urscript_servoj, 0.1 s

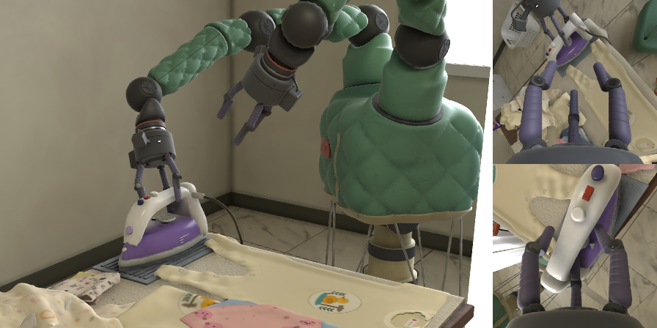R joints -25 92 0 33 20 56 93, 620 307 107, -11 57 -81, 98 20 1, 67. L joints 40 23 -6 106 29 50 56, 489 420 286, 37 -48 -80, -86 -49 -11, 62. Torso joints 264. Camera 740 1792 585, -18 -95 -26, -98 19 1
servoj([-0.4421, 1.5994, 0.0082, 0.5748, 0.3441, 0.9720, 1.6263]) # right
rq_move(86) # right
servoj([0.6986, 0.4022, -0.1047, 1.8450, 0.5085, 0.8733, 0.9714]) # left
rq_move(99) # left
set_torso([0.264])

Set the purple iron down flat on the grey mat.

servoj([-0.4396, 1.5829, 0.0139, 0.5888, 0.3446, 0.9705, 1.6231]) # right
